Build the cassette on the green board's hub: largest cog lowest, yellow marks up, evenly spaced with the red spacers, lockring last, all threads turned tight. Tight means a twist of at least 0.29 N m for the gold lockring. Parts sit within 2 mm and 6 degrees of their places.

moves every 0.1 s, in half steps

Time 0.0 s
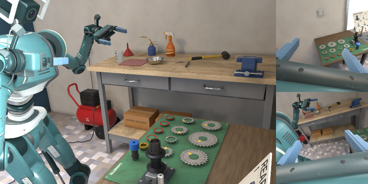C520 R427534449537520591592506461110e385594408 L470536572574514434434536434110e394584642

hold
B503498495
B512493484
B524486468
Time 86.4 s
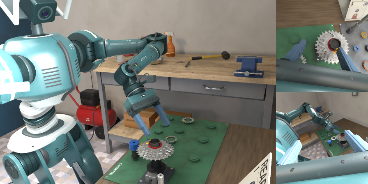C520 R427534392572520567567506426110e372594373 L509594434544573449424500435080e516540529

L519544587499522498500
L515568574499522498500
L512580556498520499500
L509580538498518499500
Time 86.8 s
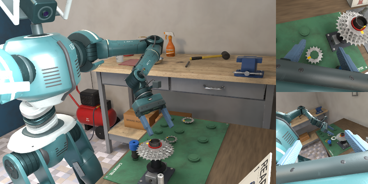C520 R427534392572520567567506426110e372594373 L512605449537572442416500446080e513547551

L506572523498514499500e489526524
L502556513500508500500e494520513
L502538507500504500500e497516503
L501522504e498512501
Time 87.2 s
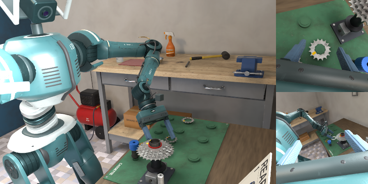C520 R427534392572520567567506426110e372594373 L513620454532572438411500454080e511552555

L500510500
hold
L500500500
hold
L501504498
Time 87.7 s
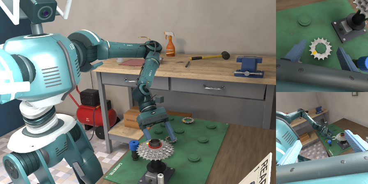C520 R427534392572520567567506426110e372594373 L513621454532572438411500454080e511552555

L505516491
L506526487
L505528491
L502522494
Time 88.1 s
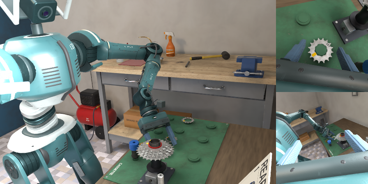C520 R427534392572520567567506426110e372594373 L514626452532572438411500454080e511555553

L501514498
L500506500500500500477
hold
hold
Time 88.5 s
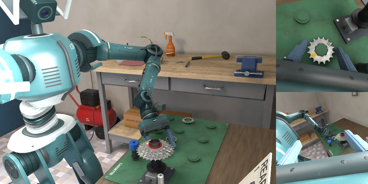C520 R427534392572520567567506426110e372594373 L514627451532572438411500455069e511557552

hold
hold
hold
L500496500
L500488500500498500490
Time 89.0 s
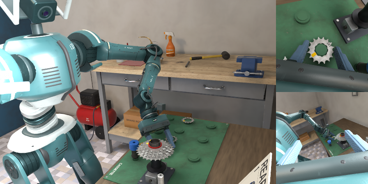C520 R427534392572520567567506426110e372594373 L514627452532572438411500454064e511556552

L500478500500494500500
L500462500499484502500
L499450498497474503500
L497442495497464503500
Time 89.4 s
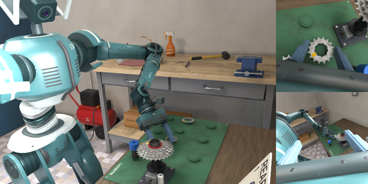C520 R427534392572520567567506426110e372594373 L514621452537572441415499447064e512554552

L498436491497456503500
L497432489497448503500
L496428484497444503500
L494430477495444503500
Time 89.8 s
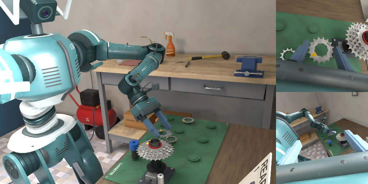C520 R427534392572520567567506426110e372594373 L514607450553571455439496421064e515553539

L492434470495444503500
L491438462495444503500
L486448450495444503500e488476373
L483466440496444501500e476456365
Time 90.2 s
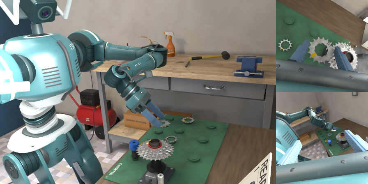C520 R427534392572520567567506426110e372594373 L511592441567572481482491402064e514550514

L482482436496446501500e464452372
L481498438494452500500e457460389
L483512445494460498500e455472407
L485520452496468499500e459486427
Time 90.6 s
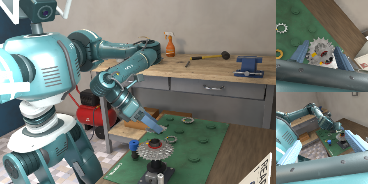C520 R427534392572520567567506426110e372594373 L508591428571571505519488403064e505542490

L489520461498480501500e464488447
L492518477498490499500e478488470
L497510489e490496486
L500504494e497496497
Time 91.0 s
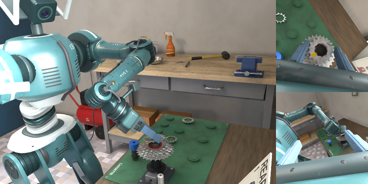C520 R427534392572520567567506426110e372594373 L506594422570570511529486405064e500540481

hold
hold
hold
L500502500
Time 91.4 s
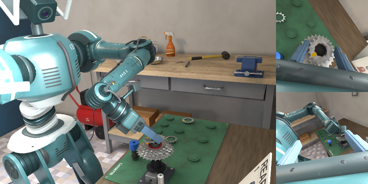C520 R427534392572520567567506426110e372594372 L506594421570570511529486405064e500539481

L500506500
L500508500502500501500e497490497
L500506500e495486494
Le497488497
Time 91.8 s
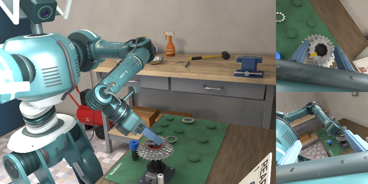C520 R427534392572520567567506426110e372594373 L506595421570570512529487405064e499538480

L498502499499500502500
L501502498
hold
L501502498502500501500
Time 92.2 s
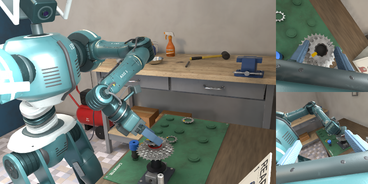C520 R427534392572520567567506426110e372594373 L506596421569571512529487405064e499538480

L501502498508500502500
L501502498511500503500
L499502498513500504500
L498504499513500504500
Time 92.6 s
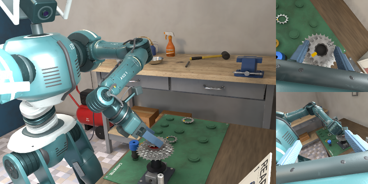C520 R427534392572520567567506426110e372594373 L506596421567571519530497405064e497538478

L500506500510502503500
L500506500506502502500
L500506500
L500506500
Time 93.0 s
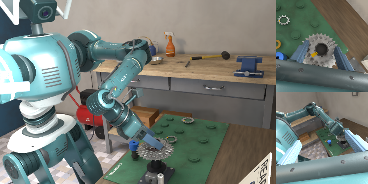C520 R427534392572520567567506426110e372594373 L506598421567572521529501404064e496539477

L500506500
L500506500
hold
hold
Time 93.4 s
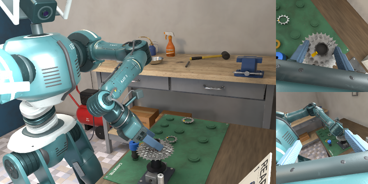C520 R427534392572520567567506426110e372594373 L506599421567571521529500404064e496540477

L500502500500500500515
hold
hold
hold
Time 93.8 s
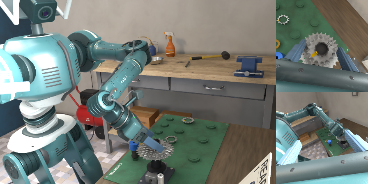C520 R427534392572520567567506426110e372594373 L506599421567571521529501404079e496540477

L499498502
L503492509
L507484519500500500492e510474514
L516480536500502500500e517448526
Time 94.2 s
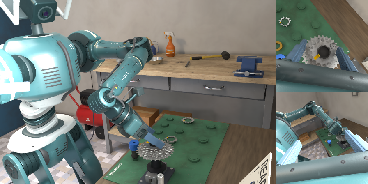C520 R427534392572520567567506426110e372594373 L507597424567571520529500404072e497537478

L523478555e528446544
L531484576500504500500e542462567
L539494591500508500500e549474586
L543504599502508501500e548482596
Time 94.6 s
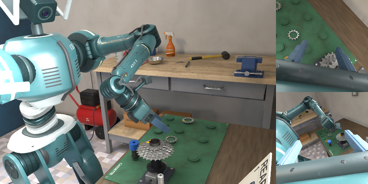C520 R427534392572520567567506426110e372594373 L515594441568571517524500403071e506528493

L544510603502508501500e541486600
L544516603500508500500e533490604
L544520603500508500500
L542524603500508500500e520510613
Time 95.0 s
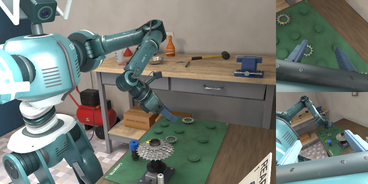C520 R427534392572520567567506426110e372594373 L523597461569571513519500402071e514526516

L543528601500508500500e511514614
L543532601502508501500e501514613
L543534599501508498500
L541536598500508500500e482536626
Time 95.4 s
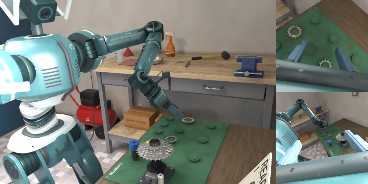C520 R427534392572520567567506426110e372594373 L533605486570571508511500401071e514529542

L540540596500508500500e470556633
L539542593500506500500e458556623
Re500500500 L535542584501506498500e452550604
L529538569501506498500e456532576
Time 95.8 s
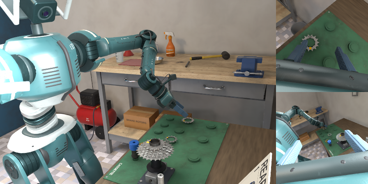C520 R427534392572520567567506426110e372594373 L541613503570571504506500400071e506541568

L523536555e467516553
L516528536500502500500e479512529
L509520524e487510517
L505510512e493506508
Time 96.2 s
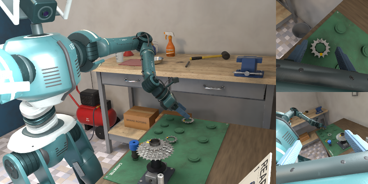C520 R427534392572520567567506426110e372594373 L544620513570571503504500400071e501544576

Le498506501
hold
hold
L509512498
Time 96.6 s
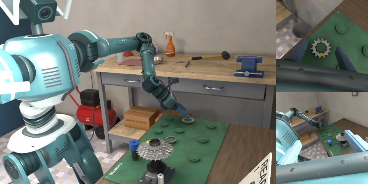C520 R427534392572520567567506426110e372594373 L544620513570571503504500400071e500544577

L515526498
L515530498500502500500
L509526498
L502516501
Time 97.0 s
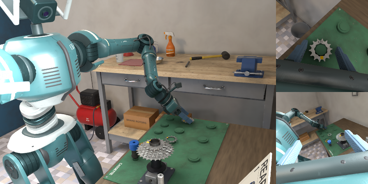C520 R427534392572520567567506426110e372594373 L547626513570571503504500400071e502546574

L500508500500500500477
L500504500
hold
hold
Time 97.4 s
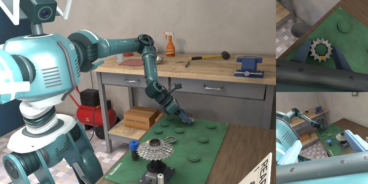C520 R427534392572520567567506426110e372594373 L547627513570571503504500400057e502547574

L500498500
L500490500
L499478498
L495462488498506499500
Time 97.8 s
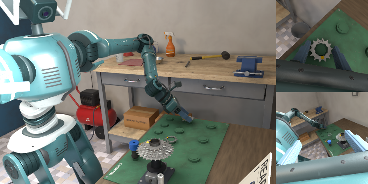C520 R427534392572520567567506426110e372594373 L547624512570571502503500400057e502546575

L489448474498510499500
L479438454498516499500
L470434432498520501500
L462436411496524501500e520478468
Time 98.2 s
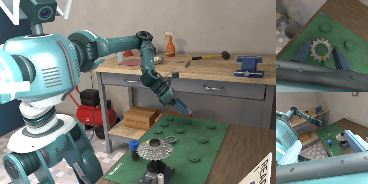C520 R427534392572520567567506426110e372594373 L542610500569572491490498401057e501542575

L456442399496526501500e532476451
L452450389496528501500e537476440
L451458387496528501500e538476430
L449464384493528502500
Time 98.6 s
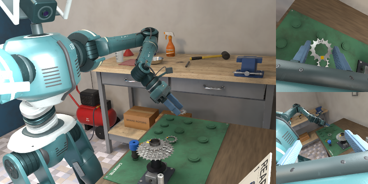C520 R427534392572520567567506426110e372594373 L531599476565571475469494405057e509537562

L448470384495528503500
L448474384495528503500
L448476382495528503500
L448480382495528503500e514486406
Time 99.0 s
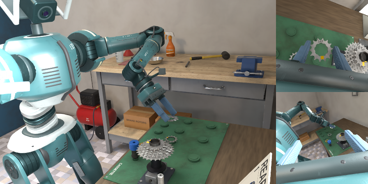C520 R427534392572520567567506426110e372594373 L520594450557571459450490414057e515534542

L448486384495528503500e508486406
L450490391495526503500e501496413
L456494403495524503500
L466500421498518501500
